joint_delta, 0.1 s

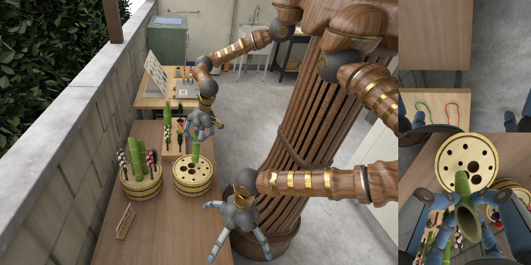R joints 20 60 -91 114 53 -101 91, 528 74 307, 13 -1 -99, 99 -2 13, 32, tips 0 -25 179, 26 0 179, 0 26 178, -26 0 179. L joints 88 92 -127 120 71 -57 80, 428 519 227, 0 -1 -100, -73 -69 0, 195, tips 0 136 159, 138 0 162, 0 -138 162, -138 0 162. Torso joints 501. Base. Camera 633 910 1004, -11 -78 -62, -99 10 5

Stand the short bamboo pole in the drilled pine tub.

R500500503473495516488485t500511494i483500491m500484492r517500491 L501500500500500500500500t500500500i500500500m500500500r500500500 B500500500
